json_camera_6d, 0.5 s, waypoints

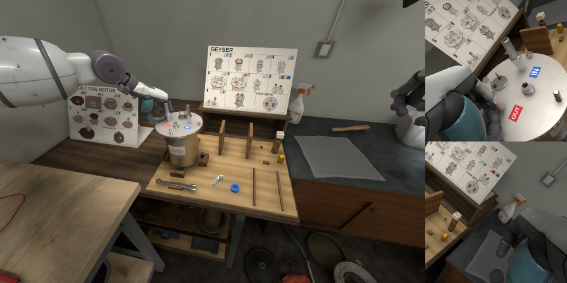R 471 -50 384, -1 77 64, -1 -64 77, 11, tips 24 36 133, 26 80 136, 9 54 93. L -209 -84 654, -1 77 64, -74 42 -52, 0, tips 26 -45 133, 29 -60 133, 9 -56 79. Base. Head 11 40. Camera 578, 0 -77 -64
{"right": {"position": [0.471, -0.050, 0.384], "rotation": [-1.000, -0.002, -0.010, -0.006, -0.641, 0.767], "gripper": 0.011, "thumb": [0.024, 0.036, 0.133], "index": [0.026, 0.080, 0.136], "middle": [0.009, 0.054, 0.093]}, "left": {"position": [-0.209, -0.084, 0.654], "rotation": [0.671, 0.481, -0.564, -0.741, 0.422, -0.522], "gripper": 0.000, "thumb": [0.026, -0.045, 0.133], "index": [0.029, -0.060, 0.133], "middle": [0.009, -0.056, 0.079]}, "base": [0.000, 0.000, 0.000], "head": [0.189, 0.694]}

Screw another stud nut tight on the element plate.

{"right": {"position": [0.472, -0.051, 0.386], "rotation": [-1.000, -0.002, -0.010, -0.006, -0.640, 0.768], "gripper": 0.011, "thumb": [0.024, 0.036, 0.133], "index": [0.026, 0.080, 0.136], "middle": [0.009, 0.054, 0.092]}, "left": {"position": [-0.209, -0.086, 0.658], "rotation": [0.665, 0.486, -0.568, -0.747, 0.427, -0.509], "gripper": 0.000, "thumb": [0.025, -0.044, 0.133], "index": [0.029, -0.061, 0.133], "middle": [0.009, -0.055, 0.079]}, "base": [0.000, 0.000, 0.000], "head": [0.188, 0.694]}
